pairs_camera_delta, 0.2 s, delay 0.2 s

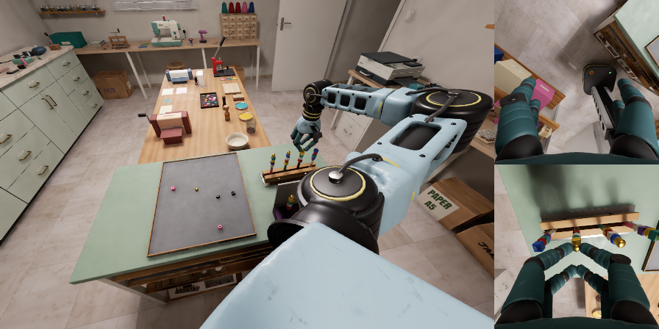R 221 -77 715, 0 67 74, -99 10 -10, 7, tips 19 -12 130, 19 12 130, -19 6 129, -19 -6 129. L -471 278 92, 0 70 72, 58 -58 57, 112, tips 19 66 131, 19 -66 131, -19 -66 131, -19 66 131. Base. Head -54 46. Camera 618, 0 -70 -72

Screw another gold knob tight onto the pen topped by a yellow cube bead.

R: position x=+14 y=+3 z=-3 rotation rx=+0.1 ry=+32.7 rz=+33.8 grip=-7 thumb thumb_x=+0 thumb_y=+8 thumb_z=-3 index index_x=+0 index_y=-13 index_z=-6 middle middle_x=+0 middle_y=-7 middle_z=-3 ring ring_x=+0 ring_y=+8 ring_z=-3 | L: position x=+0 y=+0 z=+0 rotation rx=+0.1 ry=+0.0 rz=+0.0
